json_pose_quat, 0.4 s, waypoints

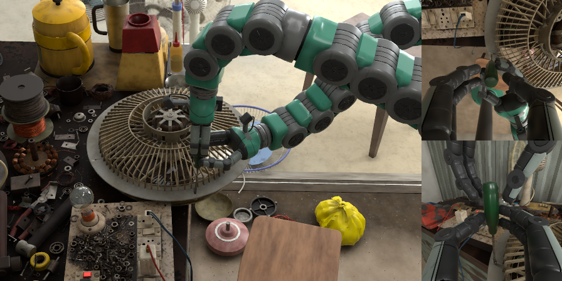R 787 242 183, 64 76 3, 76 -64 3, 18, tips 0 -18 145, 12 17 146, -12 18 146. L 790 245 226, 4 1 -100, 33 -94 0, 33, tips 0 26 145, 12 -25 147, -12 -24 146. Camera 435 1195 1163, 24 -70 -67, -94 -35 3
{"right": {"position": [0.787, 0.242, 0.183], "rotation": [0.293, -0.626, -0.304, -0.656], "gripper": 0.018, "thumb": [0.000, -0.018, 0.145], "index": [0.012, 0.017, 0.146], "middle": [-0.012, 0.018, 0.146]}, "left": {"position": [0.790, 0.245, 0.226], "rotation": [0.002, -0.986, -0.167, -0.021], "gripper": 0.033, "thumb": [0.000, 0.026, 0.145], "index": [0.012, -0.025, 0.147], "middle": [-0.012, -0.024, 0.146]}}

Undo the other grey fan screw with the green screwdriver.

{"right": {"position": [0.787, 0.243, 0.182], "rotation": [0.294, -0.629, -0.306, -0.651], "gripper": 0.003, "thumb": [0.000, -0.003, 0.139], "index": [0.012, 0.006, 0.142], "middle": [-0.012, 0.006, 0.142]}, "left": {"position": [0.789, 0.246, 0.226], "rotation": [0.008, -0.955, 0.296, -0.020], "gripper": 0.034, "thumb": [0.000, 0.025, 0.146]}}
